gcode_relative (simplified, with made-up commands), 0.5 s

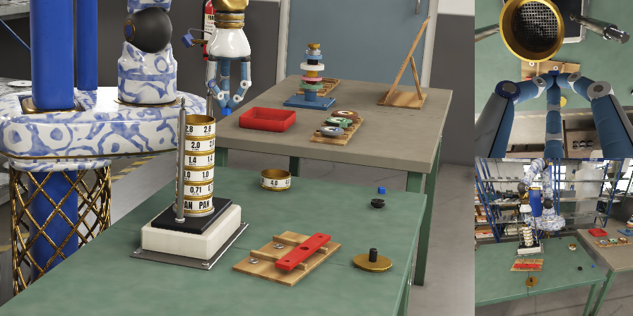R 151 -327 1048, 0 -1 -100, 94 33 0, 5, tips 0 -10 147, 10 7 147, -8 5 147. Base. Camera -350 -1828 1384, 32 91 -28, 95 -32 4

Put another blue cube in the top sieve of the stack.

G91 G1 X-49.3 Y14.3 Z-4.6 A0.3 B0.2 C3.4 S0.0
